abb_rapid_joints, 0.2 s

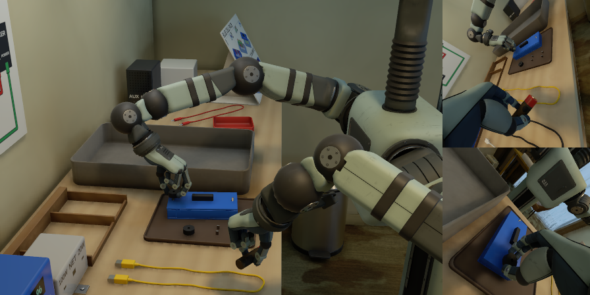R joints 113 -3 25 44 -9 -102 -136, 526 -67 57, 0 0 -100, -97 26 0, 18, tips 13 25 104, 20 55 105, 5 55 105, -9 36 47. L joints 152 81 58 128 68 -25 -83, 380 268 111, 0 0 -100, -64 77 0, 5, tips 14 -28 104, 13 -52 105, 5 -38 53, -8 -37 47. Torso joints 555. Base. Camera 470 987 630, -5 -91 -40, -100 5 1
T_ROB_R: MoveAbsJ [112.7,-3.4,25.4,44.4,-8.6,-102.3,-136.2], vmax, fine, tool0;
T_ROB_R: g_MoveTo 17.8;
T_ROB_R: Set_thumb [12.9,24.6,103.8];
T_ROB_R: Set_index [19.5,54.8,105.0];
T_ROB_R: Set_middle [4.8,55.2,105.0];
T_ROB_R: Set_ring [-8.7,35.9,47.1];
T_ROB_L: MoveAbsJ [151.6,81.1,57.8,128.2,68.0,-24.6,-82.6], vmax, fine, tool0;
T_ROB_L: g_MoveTo 4.7;
T_ROB_L: Set_thumb [13.8,-27.6,103.9];
T_ROB_L: Set_index [12.9,-51.9,104.7];
T_ROB_L: Set_middle [5.4,-37.9,52.6];
T_ROB_L: Set_ring [-8.4,-36.6,46.6];
Set_torso [555.5];
Set_base [0.0,0.0,0.0];

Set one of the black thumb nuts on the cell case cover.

T_ROB_R: MoveAbsJ [112.5,-3.4,25.3,44.0,-8.6,-102.5,-136.3], vmax, fine, tool0;
T_ROB_R: g_MoveTo 3.0;
T_ROB_R: Set_thumb [13.6,36.9,100.0];
T_ROB_R: Set_index [19.1,50.1,103.8];
T_ROB_R: Set_middle [4.8,48.4,102.4];
T_ROB_R: Set_ring [-8.7,35.9,47.0];
T_ROB_L: g_MoveTo 0.0;
T_ROB_L: Set_thumb [15.5,-43.3,98.0];
T_ROB_L: Set_index [15.2,-37.9,99.4];
T_ROB_L: Set_middle [5.4,-37.9,52.5];
T_ROB_L: Set_ring [-8.4,-36.6,46.7];
